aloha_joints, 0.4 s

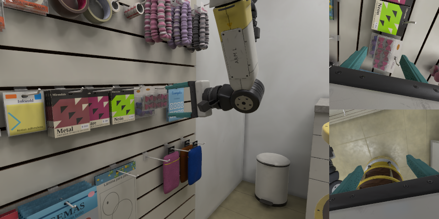R joints -6 15 -2 105 -10 61 9, 541 -158 1063, 0 0 -100, 0 -100 0, 110. L joints 13 55 25 128 4 -86 61, 711 76 944, 99 0 -11, 11 0 99, 84. Camera 280 621 1009, 64 -76 -14, -76 -65 -2
[0.235, 0.966, 0.436, 2.233, 0.072, -1.498, 1.058, 0.76, -0.100, 0.260, -0.031, 1.836, -0.174, 1.062, 0.155, 1.00]

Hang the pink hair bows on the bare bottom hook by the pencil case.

[0.221, 1.026, 0.415, 2.138, 0.026, -1.511, 1.057, 0.76, -0.100, 0.260, -0.031, 1.836, -0.174, 1.062, 0.155, 1.00]
